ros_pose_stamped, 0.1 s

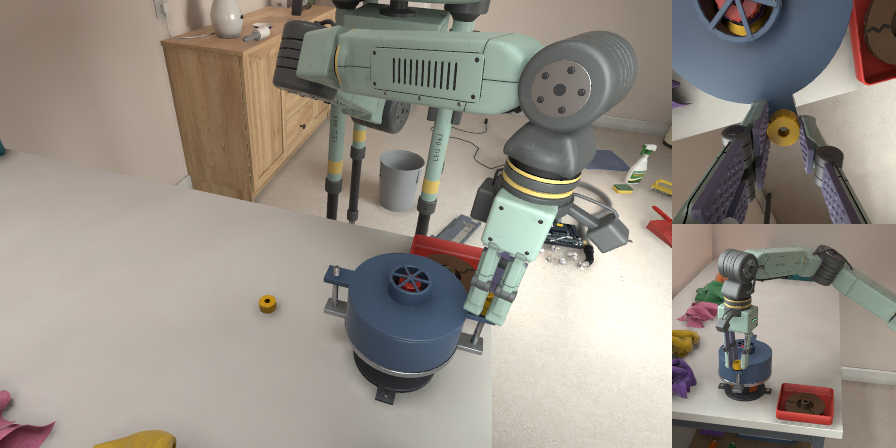R 734 257 154, 0 0 -100, -96 27 0, 23. Base. Camera 1104 176 489, -77 -23 -59, -32 95 4
pose: {position: {x: 0.7339, y: 0.2568, z: 0.1538}, orientation: {x: 0.605, y: -0.796, z: 0.000, w: 0.001}}
gripper: {position: 0.0233}
base: {forward: 0.0000, left: 0.0000, turn_left: 0.000}

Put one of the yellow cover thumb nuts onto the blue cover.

pose: {position: {x: 0.7346, y: 0.2576, z: 0.1519}, orientation: {x: 0.374, y: -0.927, z: -0.001, w: 0.001}}
gripper: {position: 0.0181}
base: {forward: 0.0001, left: 0.0000, turn_left: 0.000}
